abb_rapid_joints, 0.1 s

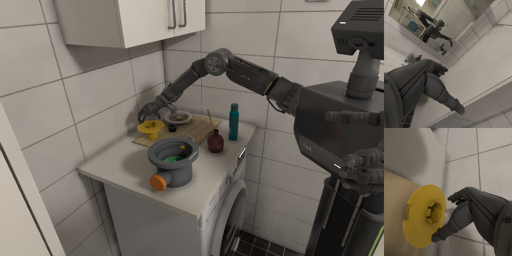R joints -52 136 -30 65 -108 -15 -129, 499 -710 1011, 1 -53 -85, 100 3 0, 81, tips 13 -10 103, 17 86 105, 3 90 106, -11 90 102, -24 88 86. L joints 10 107 31 137 61 -58 159, 455 250 1393, 78 -62 -12, -61 -79 9, 81, tips 13 10 103, 18 -89 104, 3 -89 105, -11 -90 102, -24 -88 86. Torso joints 761. Base. Camera 704 413 1538, -32 -83 -46, -93 38 -3
T_ROB_R: MoveAbsJ [-52.0,135.5,-30.0,65.2,-108.4,-14.8,-128.8], vmax, fine, tool0;
T_ROB_R: g_MoveTo 80.6;
T_ROB_R: Set_thumb [12.6,-10.4,103.1];
T_ROB_R: Set_index [17.4,86.2,105.2];
T_ROB_R: Set_middle [3.5,89.5,105.5];
T_ROB_R: Set_ring [-10.7,89.6,101.8];
T_ROB_R: Set_little [-23.6,88.2,85.5];
T_ROB_L: MoveAbsJ [10.1,106.9,30.6,136.9,61.1,-57.8,158.7], vmax, fine, tool0;
T_ROB_L: g_MoveTo 80.6;
T_ROB_L: Set_thumb [12.6,10.3,103.3];
T_ROB_L: Set_index [17.8,-89.0,104.3];
T_ROB_L: Set_middle [3.3,-89.5,105.3];
T_ROB_L: Set_ring [-10.6,-90.1,102.1];
T_ROB_L: Set_little [-23.6,-87.9,85.7];
Set_torso [761.4];
Set_base [0.0,0.0,0.0];

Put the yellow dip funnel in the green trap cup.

T_ROB_R: MoveAbsJ [-51.9,135.5,-30.0,65.3,-108.4,-14.7,-129.0], vmax, fine, tool0;
T_ROB_R: Set_thumb [12.7,-10.5,103.0];
T_ROB_R: Set_index [16.4,89.2,104.1];
T_ROB_R: Set_middle [3.5,82.5,105.5];
T_ROB_R: Set_ring [-10.7,87.6,102.8];
T_ROB_R: Set_little [-23.6,88.3,85.6];
